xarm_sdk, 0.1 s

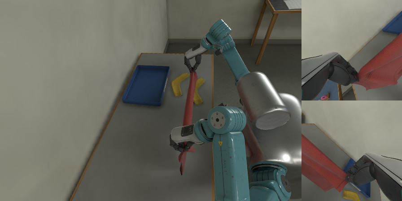R 434 -214 406, 0 0 -100, 100 0 0, 0, tips 16 38 125, 22 50 126, 3 46 123. L 430 227 405, 0 0 -100, -100 -1 0, 0, tips 16 -35 126, 22 -50 126, 7 -51 126. Base. Camera 403 530 962, 25 -65 -72, -97 -23 -12
right.set_servo_cartesian([433.6, -214.2, 405.7, 179.8, -0.2, 90.0])
right.set_gripper_position(0)
right.move_thumb(15.8, 38.2, 124.8)
right.move_index(21.9, 50.2, 125.7)
right.move_middle(2.8, 45.9, 122.7)
left.set_servo_cartesian([430.2, 227.0, 404.9, -179.9, -0.1, -89.5])
left.set_gripper_position(3)
left.move_thumb(16.2, -35.0, 125.6)
left.move_index(21.6, -49.8, 125.5)
left.move_middle(7.1, -50.8, 125.7)
base.move(0.0, 0.0, 0.0)

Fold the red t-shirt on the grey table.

right.set_servo_cartesian([445.8, -214.3, 397.2, 179.8, -0.2, 90.0])
right.move_thumb(20.1, 73.4, 105.9)
right.move_index(17.9, 26.0, 112.9)
right.move_middle(5.2, 39.7, 118.5)
left.set_servo_cartesian([442.4, 226.9, 396.8, -179.9, 0.0, -89.5])
left.set_gripper_position(0)
left.move_thumb(20.1, -74.8, 105.8)
left.move_index(17.7, -24.9, 112.5)
left.move_middle(5.1, -39.3, 119.1)
base.move(0.0, -0.1, 0.0)
